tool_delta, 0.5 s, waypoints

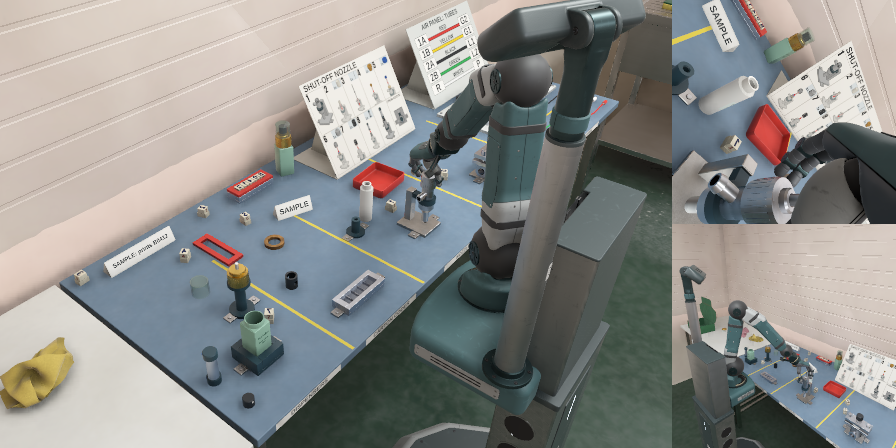R 244 890 1386, 29 93 23, -61 0 79, 53, tips 15 13 124, 23 81 125, 6 81 126. Base. Camera 1058, 0 60 80, 100 0 0

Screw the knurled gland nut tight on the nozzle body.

R501501500500501500490t500505500i500495500m500495500 B500500500
